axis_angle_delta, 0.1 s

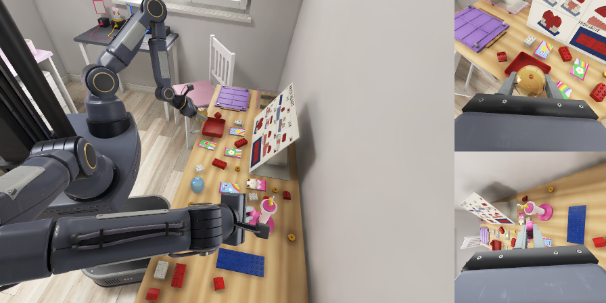R 518 -364 261, 59 41 -69, -15 -79 -60, 11. L 457 268 114, 76 13 -64, 18 -98 1, 57. Base. Camera 368 -629 794, 18 67 -72, 98 -17 8

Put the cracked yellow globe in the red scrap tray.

right position: 0.0 0.0 0.0; gripper: 0.0
left position: -0.1 0.4 -0.2; rotation: 0.08 -0.04 1.00 0.6; gripper: 5.1
base: 0.0 0.0 0.0
